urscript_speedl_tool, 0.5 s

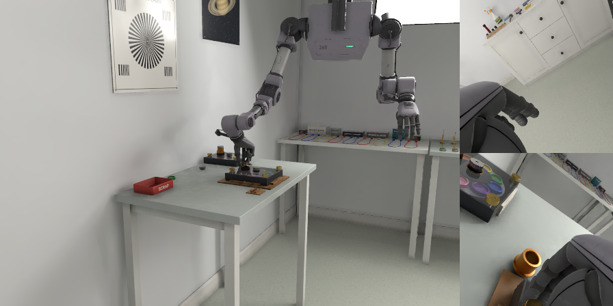R 55 375 1720, 0 100 1, 60 -1 80, 14, tips 15 31 124, 22 60 126, 5 62 125, -11 40 63, -27 37 57. L 701 219 1537, 0 100 0, 31 0 95, 96, tips 15 12 123, 26 -105 124, 5 -107 125, -16 -106 122, -40 -102 103. Base. Camera 434, 0 19 98, 100 0 0

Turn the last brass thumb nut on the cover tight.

speedl(in_tool([0.000, 0.002, 0.001, 0.02, -0.01, 1.96]), a=5) # right
rq_move(255) # right
set_thumb([0.000, 0.000, 0.000]) # right
set_index([0.000, -0.002, 0.000]) # right
set_middle([0.000, 0.000, 0.000]) # right
set_ring([0.000, 0.002, -0.010]) # right
set_little([0.000, 0.000, -0.003]) # right
speedl(in_tool([0.000, 0.000, 0.000, 0.00, 0.00, 0.00]), a=5) # left
rq_move(0) # left
set_thumb([0.000, 0.000, 0.000]) # left
set_index([0.000, 0.000, 0.000]) # left
set_middle([0.000, 0.000, 0.000]) # left
set_ring([0.000, 0.000, 0.000]) # left
set_little([0.000, 0.000, 0.000]) # left
set_base([0.000, 0.000, 0.000])
